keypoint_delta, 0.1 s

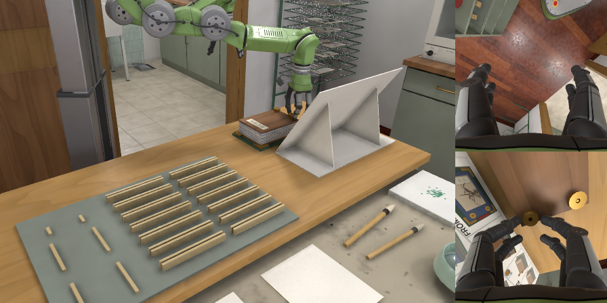R 262 563 1310, 0 100 0, -29 0 96, 32, tips 18 -24 147, 18 24 146, -18 24 146, -18 -24 146. L -1 483 1803, 0 100 -1, -96 0 29, 126, tips 19 74 147, 18 -74 147, -18 -74 147, -18 74 147. Base. Camera 651, 1 49 87, 100 -2 0

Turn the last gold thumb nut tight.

R493500508525500510475500489t500500500i500500500m500499500r500500500 L498499500500500500500500500t500499500i500500500m500501500r500500500 B500500500
